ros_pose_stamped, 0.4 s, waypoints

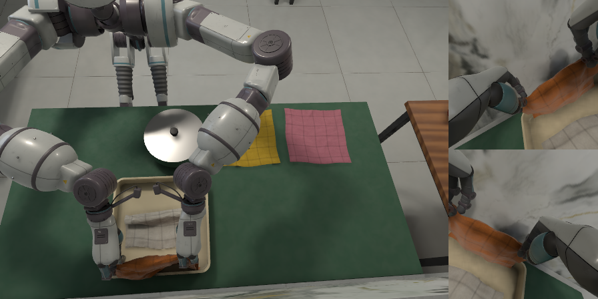R 945 51 948, 22 0 -98, 98 -2 22, 0, tips 14 61 150, 28 57 153, 6 80 153. L 942 255 949, 22 -1 -97, -97 2 -22, 0, tips 24 -65 149, 30 -84 154, 6 -52 150. Base. Camera 1025 309 1850, -42 8 -90, 8 100 5
right_pose: {position: {x: 0.9445, y: 0.0507, z: 0.9479}, orientation: {x: 0.712, y: 0.694, z: 0.079, w: 0.078}}
right_gripper: {position: 0.0000}
right_thumb: {thumb_x: 0.0137, thumb_y: 0.0606, thumb_z: 0.1501}
right_index: {index_x: 0.0284, index_y: 0.0571, index_z: 0.1529}
right_middle: {middle_x: 0.0056, middle_y: 0.0801, middle_z: 0.1533}
left_pose: {position: {x: 0.9419, y: 0.2552, z: 0.9489}, orientation: {x: -0.695, y: 0.710, z: -0.081, w: 0.078}}
left_gripper: {position: 0.0000}
left_thumb: {thumb_x: 0.0244, thumb_y: -0.0651, thumb_z: 0.1489}
left_index: {index_x: 0.0305, index_y: -0.0841, index_z: 0.1539}
left_middle: {middle_x: 0.0064, middle_y: -0.0517, middle_z: 0.1496}
base: {forward: 0.0000, left: 0.0000, turn_left: 0.000}

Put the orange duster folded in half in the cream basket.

right_pose: {position: {x: 0.9201, y: 0.0509, z: 0.9325}, orientation: {x: 0.709, y: 0.694, z: 0.088, w: 0.087}}
right_thumb: {thumb_x: 0.0241, thumb_y: 0.0827, thumb_z: 0.1402}
right_index: {index_x: 0.0288, index_y: 0.0412, index_z: 0.1452}
right_middle: {middle_x: 0.0057, middle_y: 0.0726, middle_z: 0.1508}
left_pose: {position: {x: 0.9161, y: 0.2553, z: 0.9325}, orientation: {x: -0.694, y: 0.709, z: -0.090, w: 0.088}}
left_thumb: {thumb_x: 0.0249, thumb_y: -0.0805, thumb_z: 0.1411}
left_index: {index_x: 0.0299, index_y: -0.0675, index_z: 0.1493}
left_middle: {middle_x: 0.0066, middle_y: -0.0506, middle_z: 0.1492}
base: {forward: -0.0001, left: 0.0001, turn_left: 0.000}
